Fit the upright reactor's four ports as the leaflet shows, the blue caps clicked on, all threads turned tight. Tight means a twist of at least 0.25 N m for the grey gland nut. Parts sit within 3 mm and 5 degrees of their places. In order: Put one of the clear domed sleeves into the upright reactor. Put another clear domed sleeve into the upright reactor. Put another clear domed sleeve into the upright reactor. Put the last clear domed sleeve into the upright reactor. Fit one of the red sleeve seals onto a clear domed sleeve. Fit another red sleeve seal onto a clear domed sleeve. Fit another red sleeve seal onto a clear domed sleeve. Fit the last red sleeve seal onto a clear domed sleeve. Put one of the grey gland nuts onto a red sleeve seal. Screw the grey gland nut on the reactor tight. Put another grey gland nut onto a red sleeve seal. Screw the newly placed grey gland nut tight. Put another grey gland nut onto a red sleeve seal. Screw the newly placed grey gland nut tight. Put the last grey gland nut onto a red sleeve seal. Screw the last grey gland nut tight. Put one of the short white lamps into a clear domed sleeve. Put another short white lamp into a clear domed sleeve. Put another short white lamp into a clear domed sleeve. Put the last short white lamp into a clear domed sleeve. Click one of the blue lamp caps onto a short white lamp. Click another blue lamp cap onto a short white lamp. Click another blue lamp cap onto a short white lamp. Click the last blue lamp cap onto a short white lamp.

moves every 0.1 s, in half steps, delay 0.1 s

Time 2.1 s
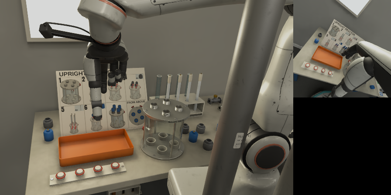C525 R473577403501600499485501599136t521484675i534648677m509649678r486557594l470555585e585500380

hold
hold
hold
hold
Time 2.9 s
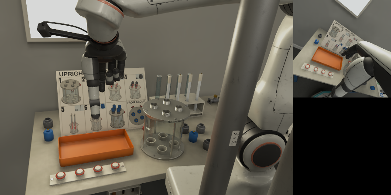C525 R473577403501600500485500599136t521484675i534648677m509649678r486557594l470555585e585500380

R517486538500502500500t500511501i500486501m500488500
R522498554t500512501i500489500m500488500
R527506567500502500500t500512500i500489500m500488500
R531510576t500512500i500489500m500488500
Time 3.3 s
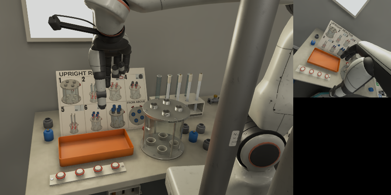C525 R477575414501600499486501599112t521499677i534630678m509634678r486557594l470555585e590501379

R532512578503502501500t500511500i500489500m500488500
R532512578503504501500t500512500i500489500m500488500
R532512582t500511500i500489500m500488500
R533514580t500510500i500489500m500488500
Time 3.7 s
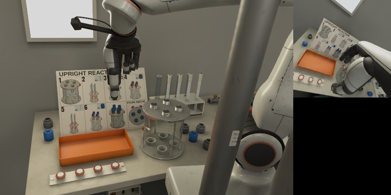C525 R483578430501600499488501599085t521512677i534617678m509620678r486557594l470555585e592501377

R533512580503504501500t500510500i500488500m500488500
R533512580t500510500i500488500m500488500
R534512581t500510500i500487500m500488500
R533512580503502501500t500510500i500494500m500489500
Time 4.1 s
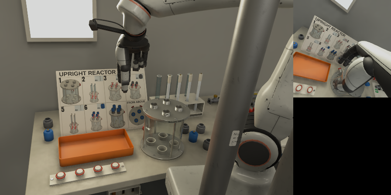C525 R490581448500600499489502599057t521525677i534602678m509604678r486557594l470555585e592501374

R533512580503504501500t500510500i500496500m500495500
R534514581t500503499i500496499m500498499l500500499
R533512580t501517496i499489497m500491497r500500497l500501497
R533512580504504500500t500503500i500500499m500499500r499500500l501500500
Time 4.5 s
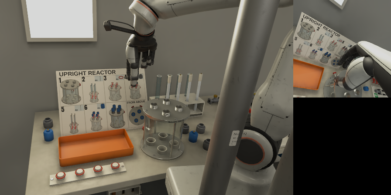C525 R496584465500600498490502600040t522534676i534594678m509597677r486557594l470555584e587501373

R532514582t501509498i499497499m500496499r500500499l501500499
R531514581t499494502i500506502m500504502r500500501l500500502
R533512580502502499500r500500501l500500501
R534512581502504499500t499495502
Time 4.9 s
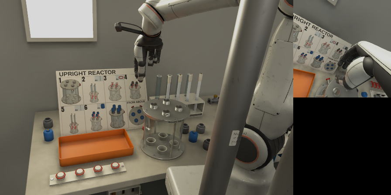C525 R503587483500600499492501600032t522540676i533593678m509594677r486557593l470556584e581500377

R533512580
R531512581504502500500
R531512581504504500500
R533514580
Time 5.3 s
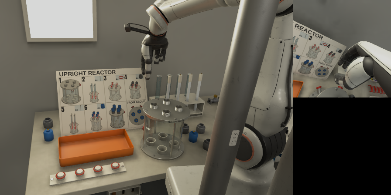C525 R511590504500600499494501600037t521537677i533596678m509595678r486557594l470555585e573501388

R533514580
R532512578503502501500
R532512578503504501500
R531514581
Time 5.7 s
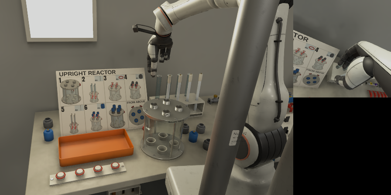C525 R517593521500600499496501600037t521537677i533596678m509595678r486557594l470555585e569503399

R531514581
R531512576502502499500
R528510571503504501500
R526510565
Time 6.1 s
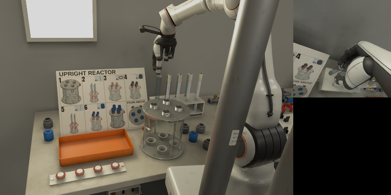C525 R523596537500600498497502600037t521537677i533596678m509595678r486557594l470555585e566506410

R521508552
R514506538
R506500517
R502498504
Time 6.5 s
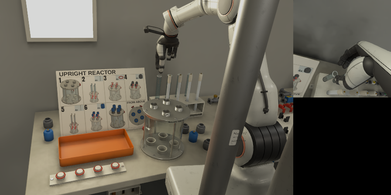C525 R527598547499600499498501600037t521537677i533596678m509596678r486557594l470555585e565510419

R502498499502502499500
hold
hold
R501498497
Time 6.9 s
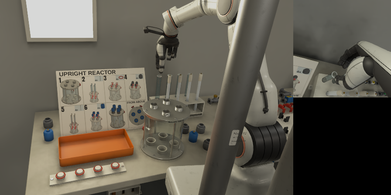C525 R527598547500600500499500600037t521537677i533596678m509595678r486557594l470555585e565510419

hold
R503496496
R502496495
R503496496
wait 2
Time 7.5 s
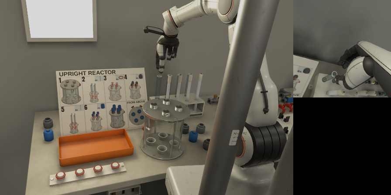C525 R527597547500600500499500600037t521537677i533596678m509595678r486557594l470555585e565510419

hold
R497512490
R495526485
R496534487
R499534494
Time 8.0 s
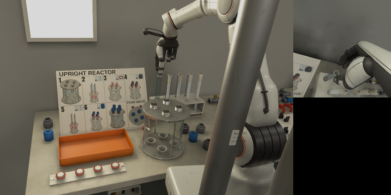C525 R526602545500600500499500600037t521537677i533596678m509595678r486557594l470555585e565510418

R502532495
R503528496
R501514497
hold
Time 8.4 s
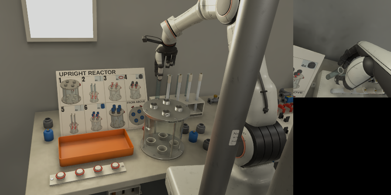C525 R526608545500600500499500600037t521537677i533596678m509596678r486557594l470555585e564511419

hold
R502498499t500505500i500496500m500497500
Rt500507500i500494500m500495500
Rt500507500i500494500m500494500
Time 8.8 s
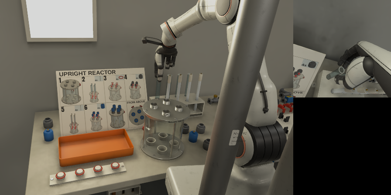C525 R526609545500600500499500600030t521541677i533592678m509593678r486557594l470555585e564511420

Rt500506500i500494500m500494500
Rt500505500i500494500m500494500
Rt500505500i500494500m500494500
Rt500501500i500493500m500494500
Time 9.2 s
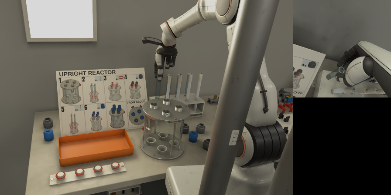C525 R526609545500600500499500600019t521546677i533586679m509587678r486557594l470555585e564511420

Rt501511497i499495498m500495498r500500498l500500498
Rt502523492i498491496m500492495r500500496l501500496
Rt504533487i498488494m499488493r500500496
Rt503530489r500500496l501501496
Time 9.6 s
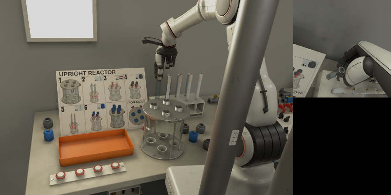C525 R526609545500600499499501600015t521549676i533584678m509585678r486557591l470556582e564511420

Ri497485495m499485494r500500496l501501496
Rr500500496
Rr500501496l500501497
Rr500501496l500501497
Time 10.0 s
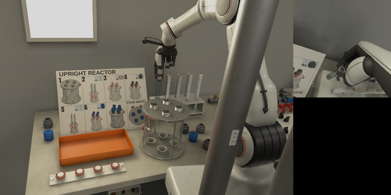C525 R526609545500600500499500600013t522550676i533584678m508585678r486557586l470557578e564511420

R501496497500502500500
R501494497500512500500r499501496l500501497
R502490499500526500500
R502484499500538500500
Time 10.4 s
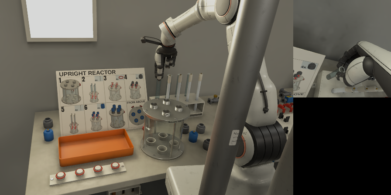C525 R526608545500600500509500600013t521550676i533584678m508585678r486558581l469558574e563511420

R502474499500542500500r500502499l500501499
R501450497502526499500
R503434496
R504434498499494498500r499502499
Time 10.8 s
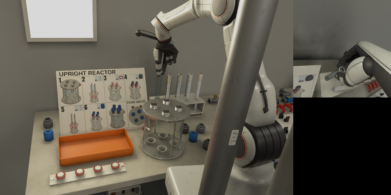C525 R526601545499600501528499596013t521550676i533584678m508585678r486560580l469559573e562511419

R502448499497486499500
R502464499497468499500
R502474499500452500500
R504478498501452502500
